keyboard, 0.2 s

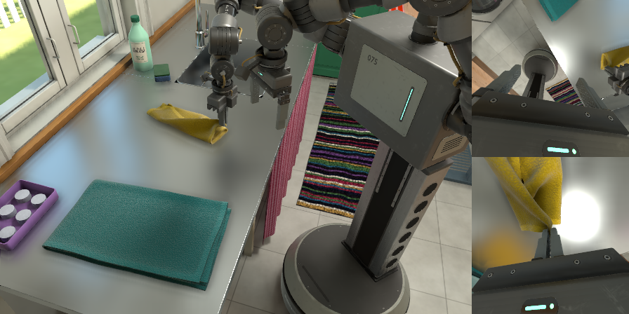R -39 759 1016, 0 100 0, 53 0 85, 4. L 79 521 741, 0 100 0, -46 0 89, 110. Camera 821, 0 67 74, 100 -1 0

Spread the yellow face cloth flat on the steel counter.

R> d8 f20 w6 z26
